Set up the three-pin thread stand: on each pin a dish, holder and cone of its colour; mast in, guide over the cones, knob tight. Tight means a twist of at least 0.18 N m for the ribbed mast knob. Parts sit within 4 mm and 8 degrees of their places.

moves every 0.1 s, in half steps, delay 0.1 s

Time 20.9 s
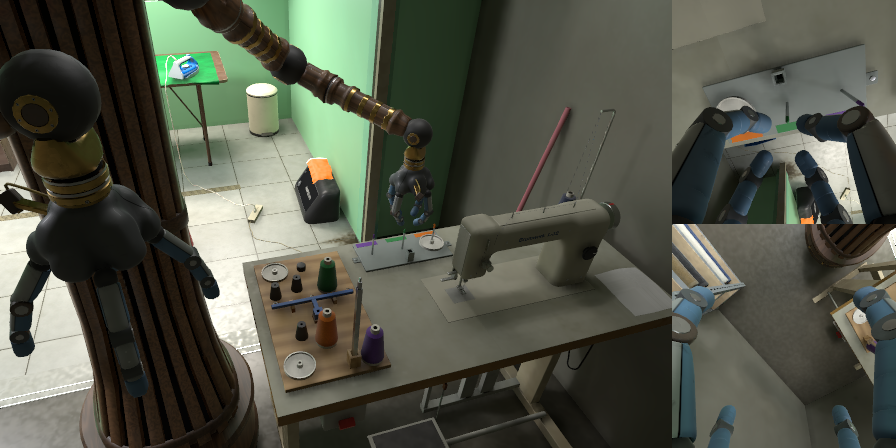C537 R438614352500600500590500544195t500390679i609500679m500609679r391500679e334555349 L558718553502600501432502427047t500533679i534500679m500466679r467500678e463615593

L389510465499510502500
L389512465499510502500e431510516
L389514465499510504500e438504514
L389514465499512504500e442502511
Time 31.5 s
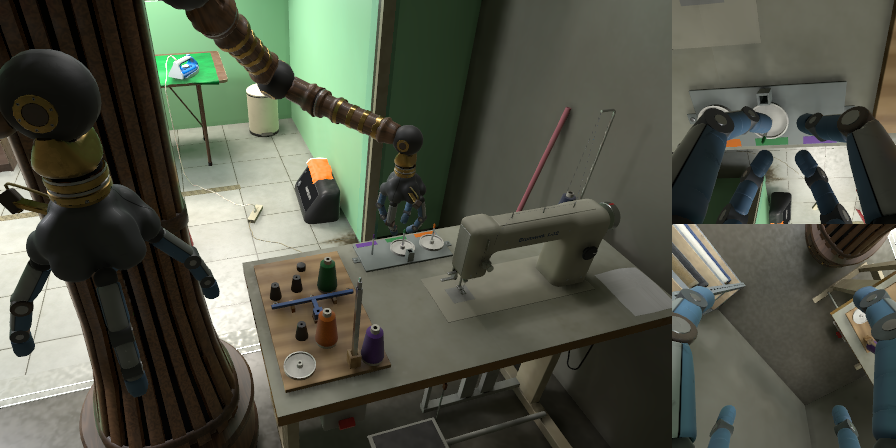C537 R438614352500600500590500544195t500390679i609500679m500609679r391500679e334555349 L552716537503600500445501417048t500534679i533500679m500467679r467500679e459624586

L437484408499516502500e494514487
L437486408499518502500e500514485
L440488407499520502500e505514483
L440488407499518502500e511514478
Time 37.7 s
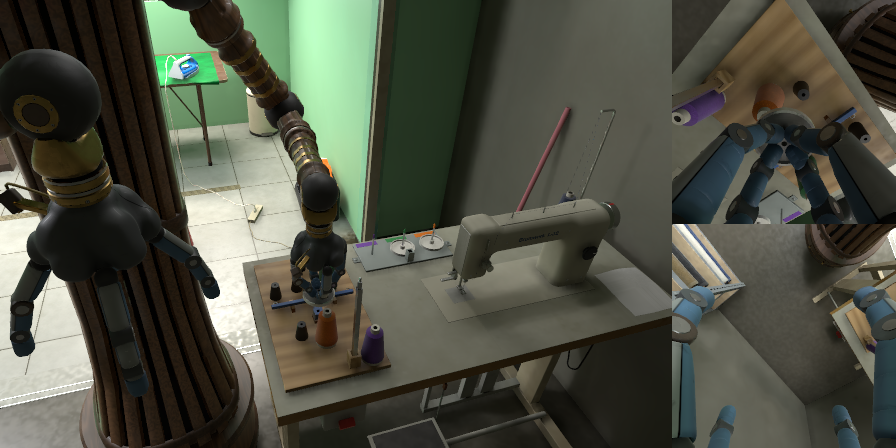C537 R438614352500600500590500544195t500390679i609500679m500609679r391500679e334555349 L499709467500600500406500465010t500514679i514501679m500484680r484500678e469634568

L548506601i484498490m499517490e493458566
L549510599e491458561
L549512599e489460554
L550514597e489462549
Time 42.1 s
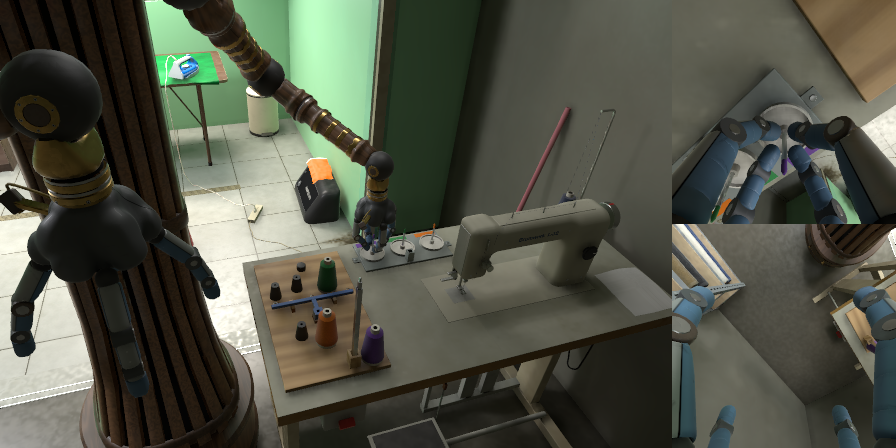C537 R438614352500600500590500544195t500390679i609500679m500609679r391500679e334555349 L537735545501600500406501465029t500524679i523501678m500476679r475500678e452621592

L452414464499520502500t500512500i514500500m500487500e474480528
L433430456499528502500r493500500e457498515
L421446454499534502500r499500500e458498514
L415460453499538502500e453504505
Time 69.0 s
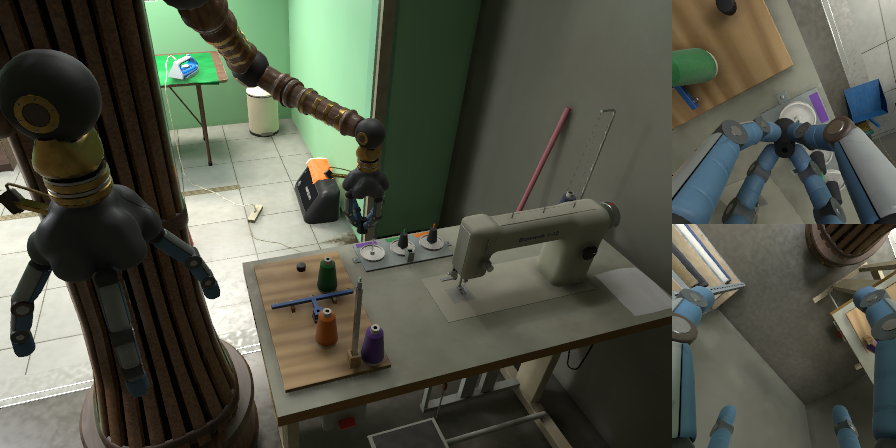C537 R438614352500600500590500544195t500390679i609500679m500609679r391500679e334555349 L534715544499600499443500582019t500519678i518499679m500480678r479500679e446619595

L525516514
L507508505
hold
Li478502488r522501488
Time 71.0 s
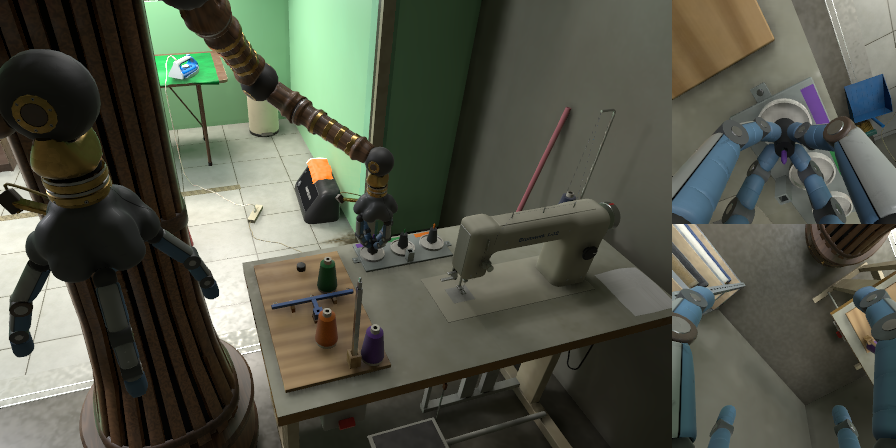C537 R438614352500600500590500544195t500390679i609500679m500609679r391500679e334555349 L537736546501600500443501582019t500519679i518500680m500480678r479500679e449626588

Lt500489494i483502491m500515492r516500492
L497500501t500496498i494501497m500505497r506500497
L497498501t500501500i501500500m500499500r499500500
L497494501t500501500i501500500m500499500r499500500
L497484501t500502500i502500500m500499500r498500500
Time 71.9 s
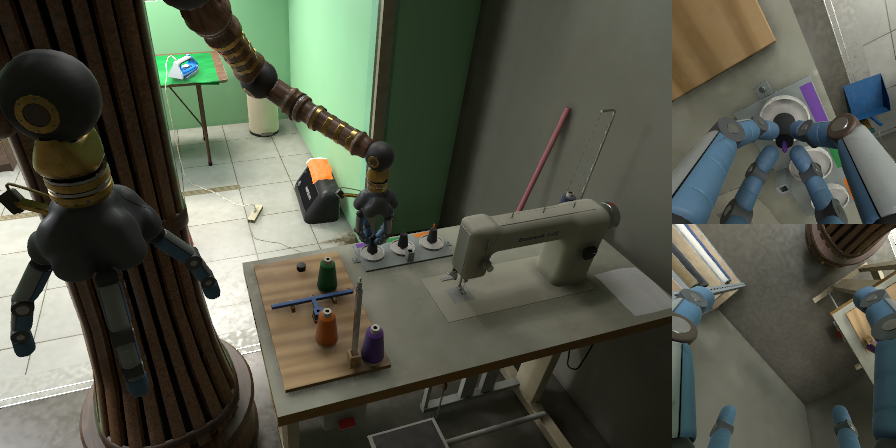C537 R438614352500600500590500544195t500390679i609500679m500609679r391500679e334555349 L536727544501600500442501582034t500527678i526500679m500474678r473500678e448624591

L473452422499490502500t500517500i518500500m500482501r483500500
L467464405499484502500t500516500i517500500m500483500r483500500
L464474400500480500500t500510500m500489500r489500500
L463480399500478500500
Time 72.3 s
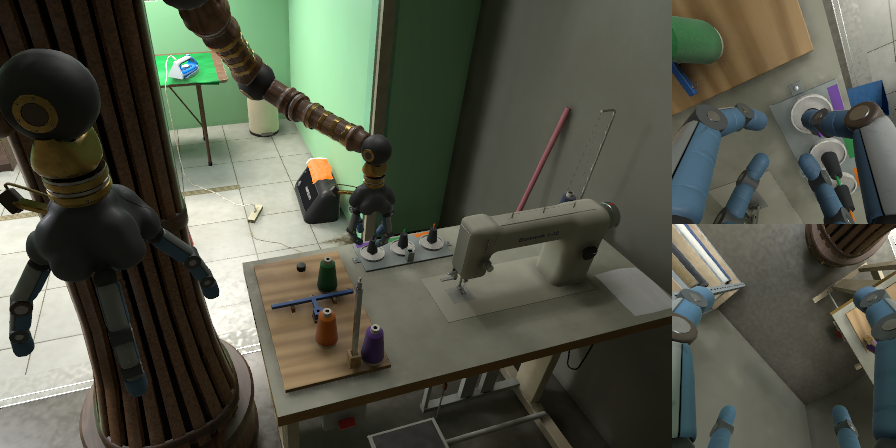C537 R438614352500600500590500544195t500390679i609500679m500609679r391500679e334555349 L531719527501600500435501576070t500545679i544500679m500456678r455500678e447629585

L460484400499476502500e502538451
L459486402500476500500
L459486402500476500500
L459488402500476500500
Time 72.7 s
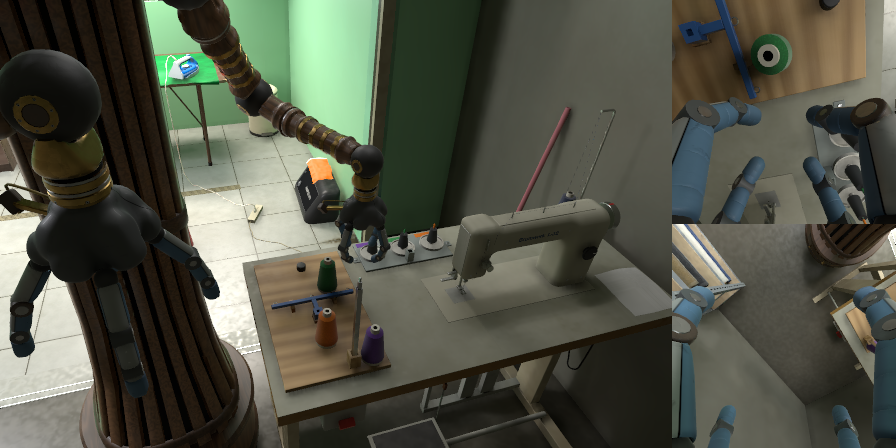C537 R438614352500600500590500544195t500390679i609500679m500609679r391500679e334555349 L523716505501600500422501563076t500548679i548500679m500452678r452500678e445638574

L459488402500476500500
L457490401500476500500
L457490403500476500500e496538428
L455488402498478499500e496534428
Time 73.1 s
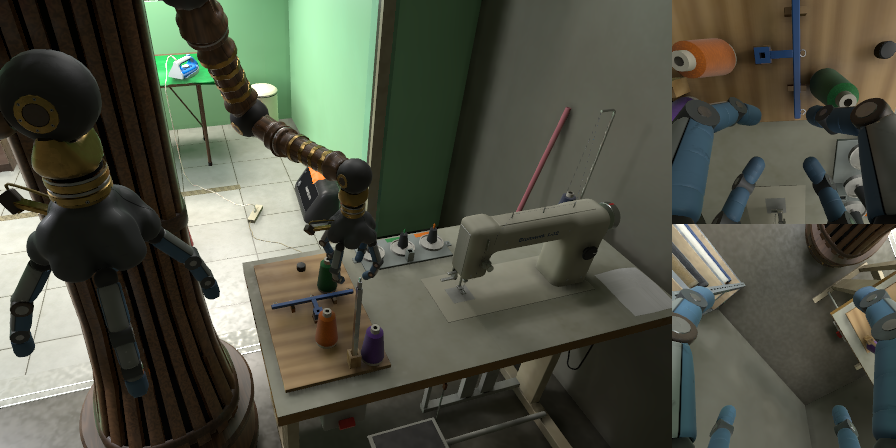C537 R438614352500600500590500544195t500390679i609500679m500609679r391500679e334555349 L515714484501600501412500547076t500548679i548500679m500452678r452500678e444646559

L454488404498480499500e495532425
L456490411499486502500e495528425
L461492420500492500500
L470496441500496500500
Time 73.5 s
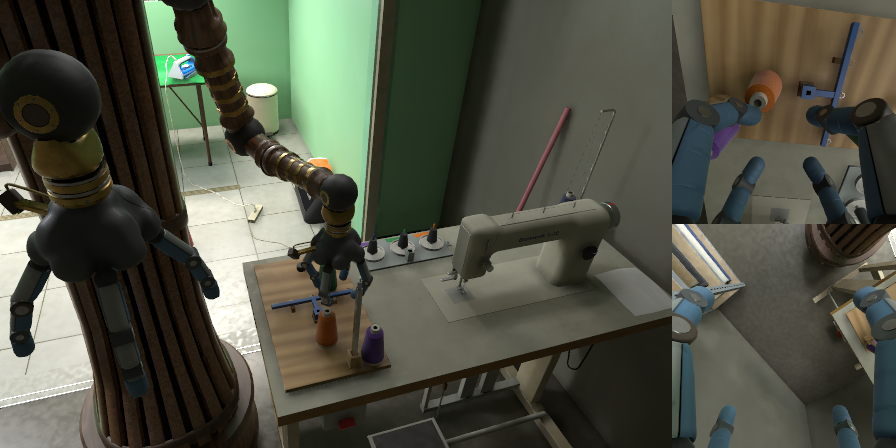C537 R438614352500600500590500544195t500390679i609500679m500609679r391500679e334555349 L505712463500600500406500535076t500548679i548500679m500452678r452500678e442652545

L479500466
L488500487
L496498499
hold
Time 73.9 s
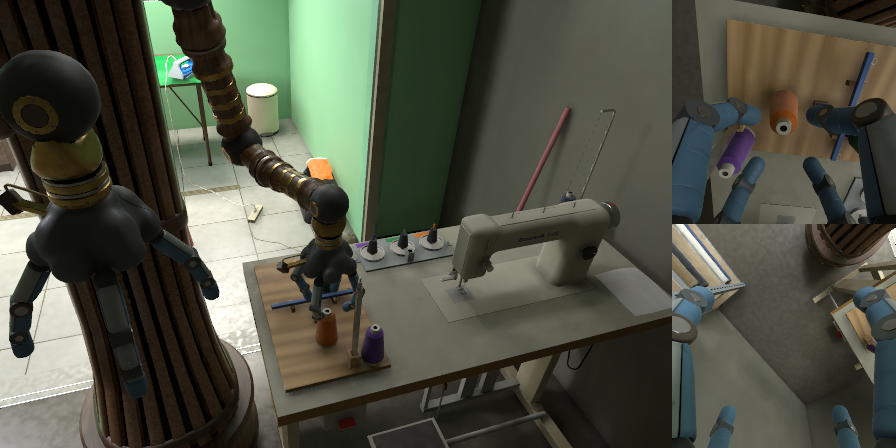C537 R438614352500600500590500544195t500390679i609500679m500609679r391500679e334555349 L502712456500600501406500534076t500548679i548500679m500452678r452500678e442653541

hold
L497510501t500497500i498500500m500502500r502500500
L497524501t500495500i496500500m500504500r504500500
L497542501t500495500i496500500
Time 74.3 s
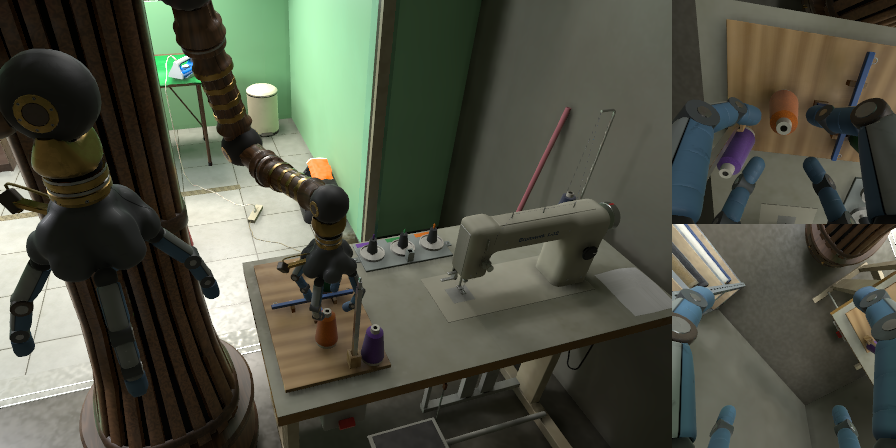C537 R438614352500600500590500544195t500390679i609500679m500609679r391500679e334555349 L502714456500600500406500534074t500546679i547500679m500453678r453500678e442653541

L499554502498500499500t500495500i496500500m500504500r504500500
L499550502t500495500i496500500m500504500r504500500e504498501
L497536501t500495500i496500500m500504500r504500500
L497524501t500495500i496500500m500504500r504500500
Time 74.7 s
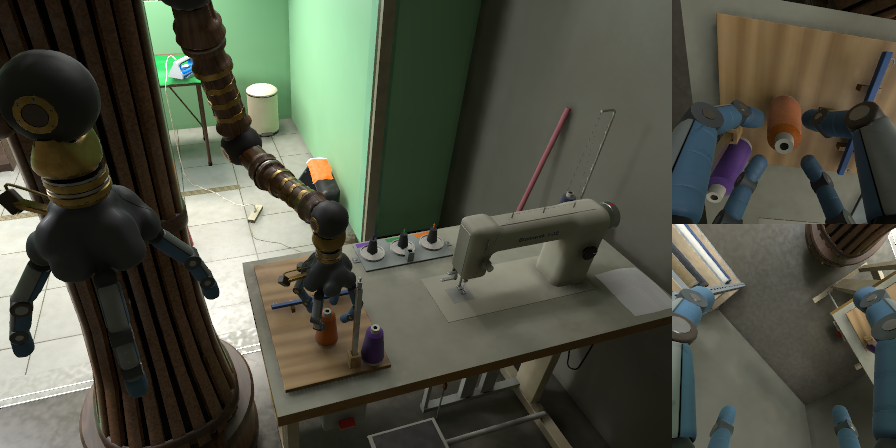C537 R438614352500600500590500544195t500390679i609500679m500609679r391500679e334555349 L502724456500600500406500534062t500539679i542500679m500458678r458500678e442653542

L497514501t500495500i496500500m500504500r504500500
L497506501t500495500i496500500m500504500r504500500
Lt500495500i496500500m500504500r504500500
Lt500495500i496500500m500504500r504500500
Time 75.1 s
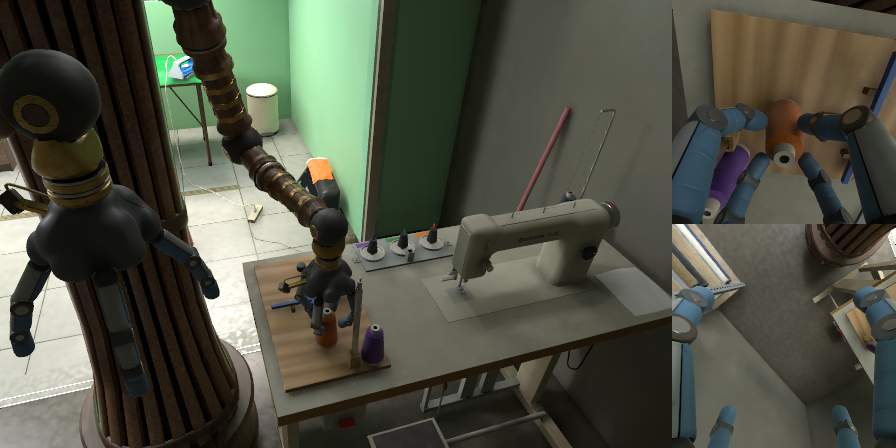C537 R438614352500600500590500544195t500390679i609500679m500609679r391500679e334555349 L502727456500600500406500534051t500533679i538500679m500462679r462500679e442653542

Lt500495500i496500500m500504500r504500500
Lt500499500i495500500m500504500r504500500
Lt500501500i495500500m500504500r504500500
Li495500500m500505500r504500500
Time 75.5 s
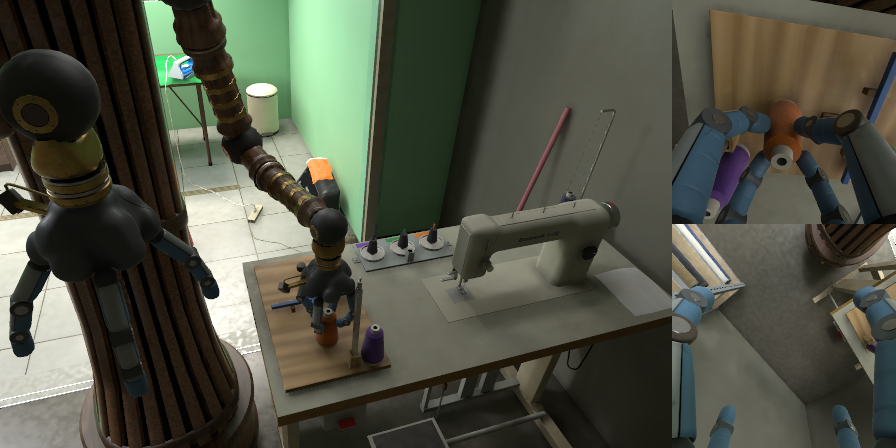C537 R438614352500600500590500544195t500390679i609500679m500609679r391500679e334555349 L502727456500600500406500534044t500530679i532500679m500467679r468500679e442653542

Li495500500m499500500r504500500
Lt500498499i499500499m500501499r501500499
Lt500492497i492500496m500509496r508500496
Lt500487494i484500492m500517492r516500492
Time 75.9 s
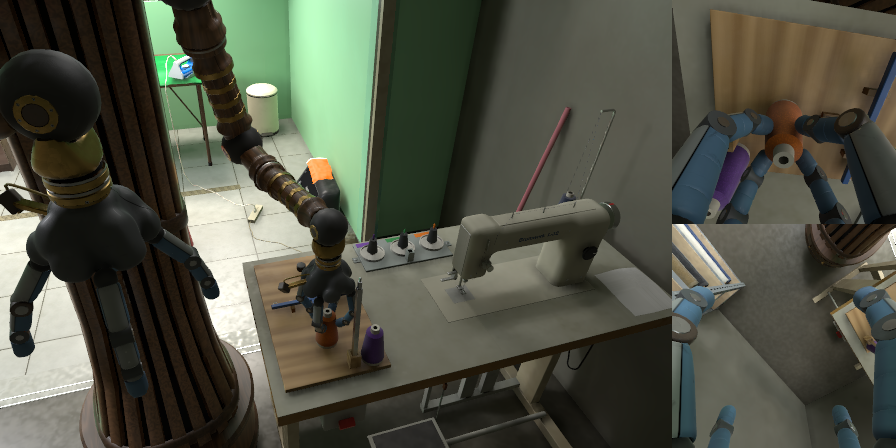C537 R438614352500600500590500544195t500390679i609500679m500609679r391500679e334555349 L502727456500600500406500534043t500530679i530500679m500468679r469500679e442653542

Lt500486493i479500490m500521490r520500490
hold
Li481501491
Lm501519491r519499491
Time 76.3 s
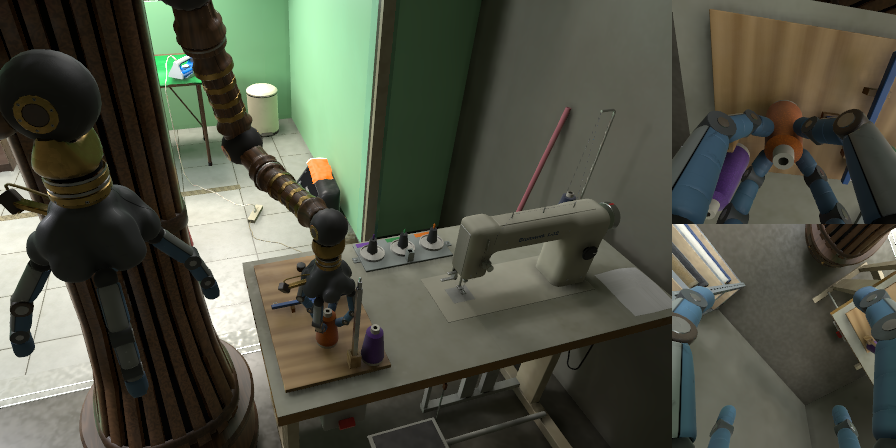C537 R438614352500600500590500544195t500390679i609500679m500609679r391500679e334555349 L502727456500600500406500534039t500528678i529499678m499470678r470501678e442653542

L497496501
L499488502
L500480504
L512476518
L528476537
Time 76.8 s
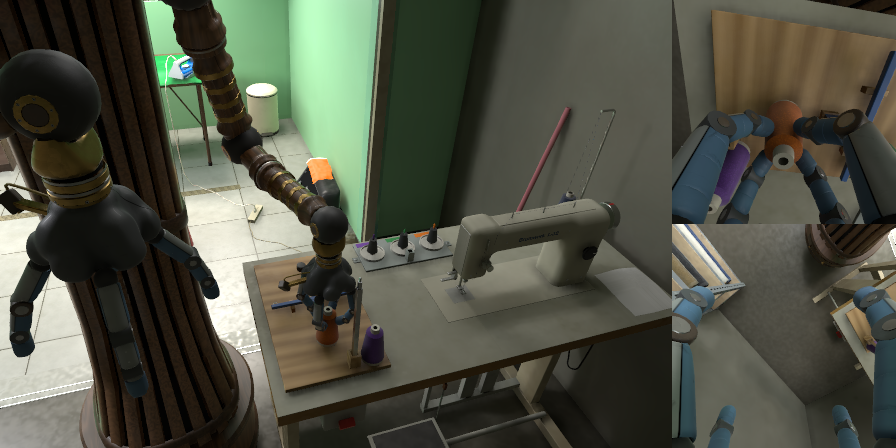C537 R438614352500600500590500544195t500390679i609500679m500609679r391500679e334555349 L504724458500600500406501534039t500528678i529499678m500470678r470500678e442652543

L546476559
L559478575e510492523
L564480583e515490527
L565480586e515490523
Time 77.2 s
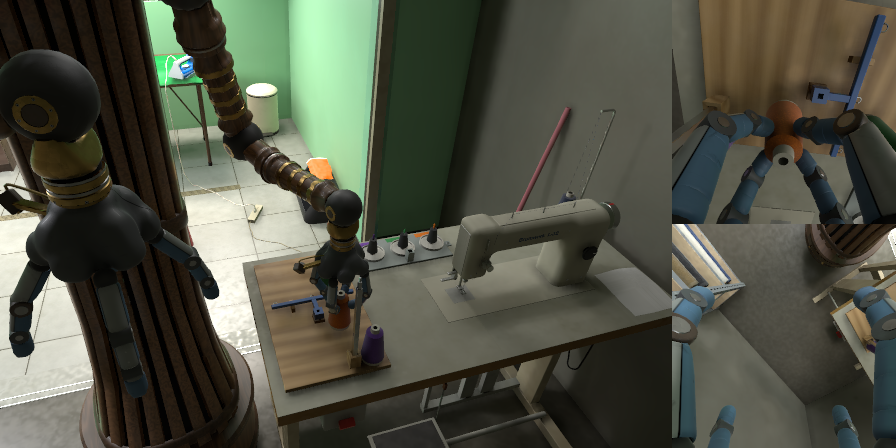C537 R438614352500600500590500544195t500390679i609500679m500609679r391500679e334555349 L516720473500600500406500534039t500528678i529499678m500470678r470500678e444650549

L565480586e513490520
L563478585e516490519
L559478584e520488521
L560478586e523486524
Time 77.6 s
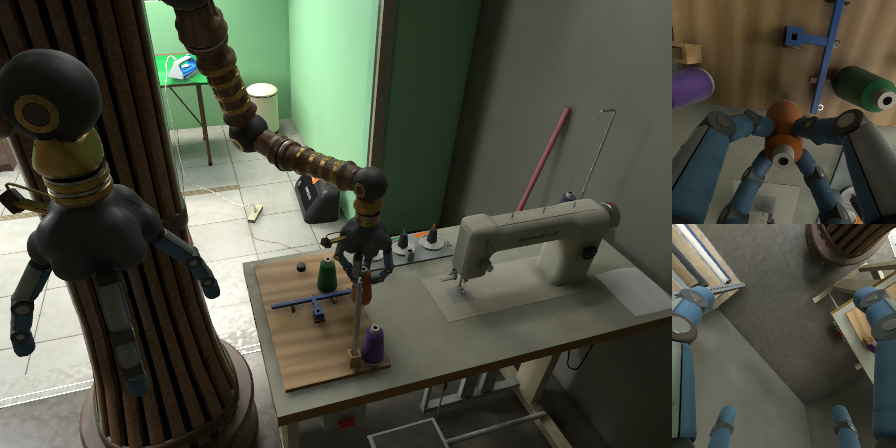C537 R438614352500600500590500544195t500390679i609500679m500609679r391500679e334555349 L529716489500600499406500534039t500528678i529499678m500470678r470500678e447648555

L560478586e528482526
L561478584
L563478585
L561478584
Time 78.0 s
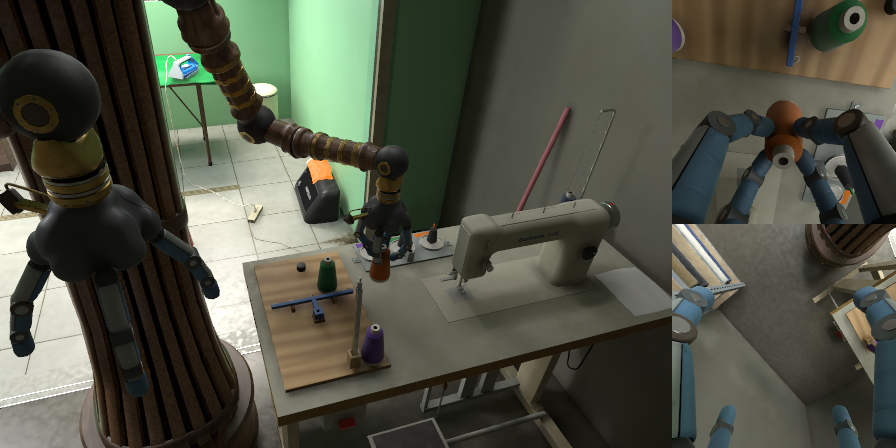C537 R438614352500600500590500544195t500390679i609500679m500609679r391500679e334555349 L544711510500600499406500534039t500528678i529499678m500470678r470500678e453643561

L560478586
L560478586
L561478584
L564478583
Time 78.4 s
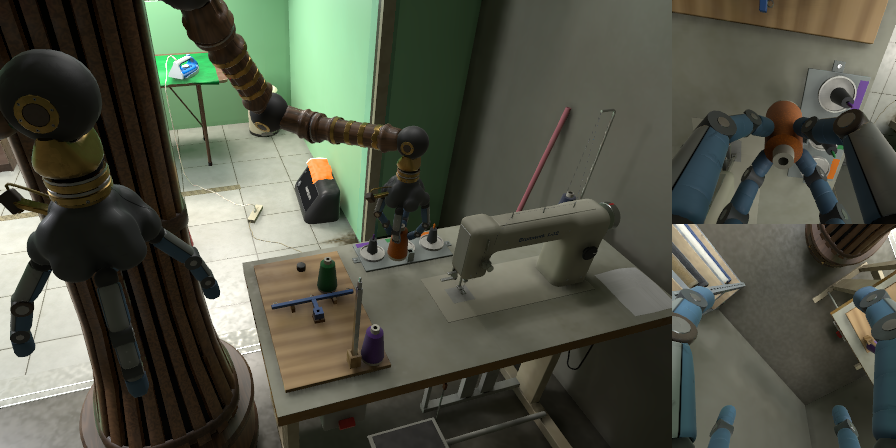C537 R438614352500600500590500544195t500390679i609500679m500609679r391500679e334555349 L557708526500600499406500534039t500528678i529499678m500470678r470500678e462636569

L566480584
L566482584
L566484582
L567488580
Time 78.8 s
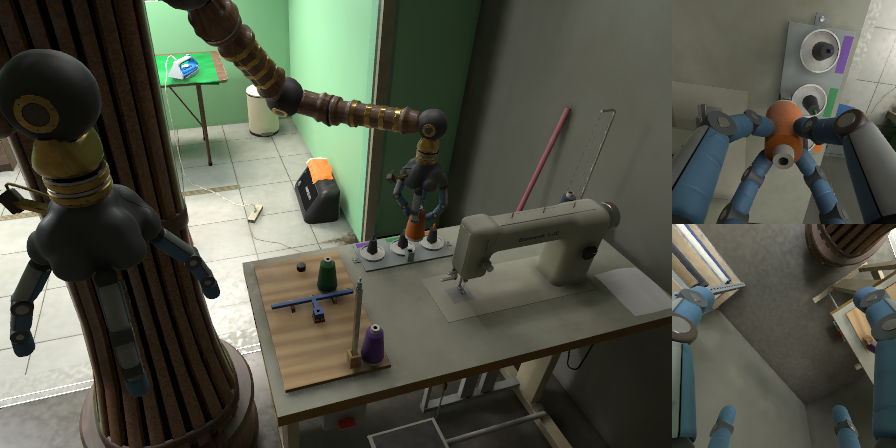C537 R438614352500600500590500544195t500390679i609500679m500609679r391500679e334555349 L572704545499600499406500534039t500528678i529499678m500470678r470500678e473627575

L566494573
L559500564
L541506542r519498492
L521510523
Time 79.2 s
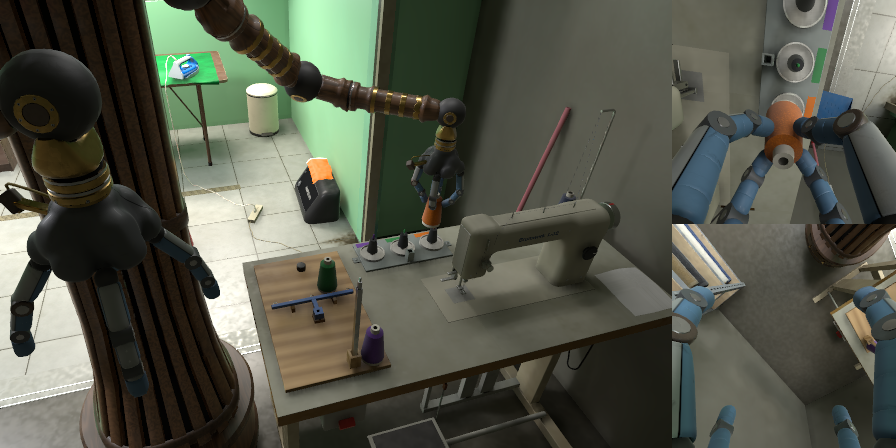C537 R438614352500600500590500544195t500390679i609500679m500609679r391500679e334555349 L586704560499600499406500534039t500528678i529499678m500470678r470500678e484618576

L503508508
L497500503
hold
hold
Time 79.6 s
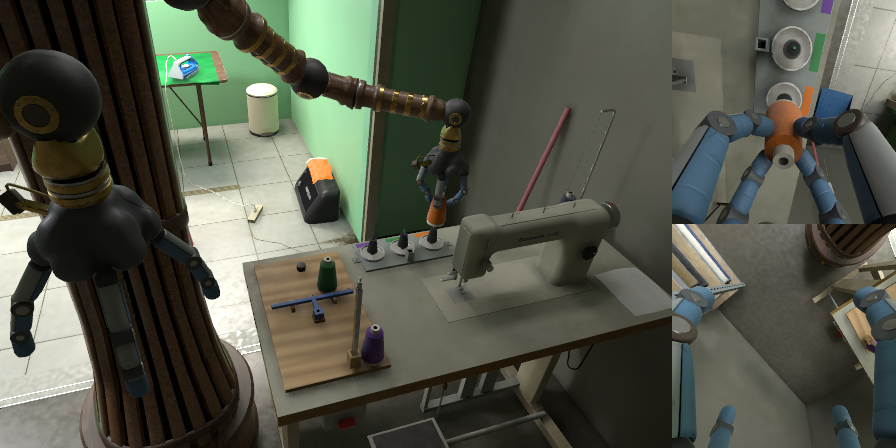C537 R438614352500600500590500544195t500390679i609500679m500609679r391500679e334555349 L588706561500600500406500534039t500528678i529500678m500470678r470500678e485618575

L497506501501500498500m501520491r519498491
L497516501
L496532500
L496546500e510514474
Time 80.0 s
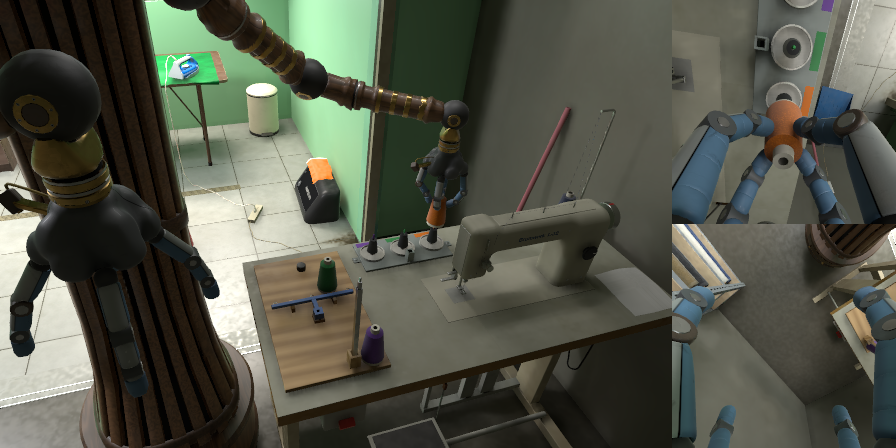C537 R438614352500600500590500544195t500390679i609500679m500609679r391500679e334555349 L588710561501600500406501534039t500528678i529500678m500470678r470500678e485619574

L496558500
L496562499
L497556501
L497546501
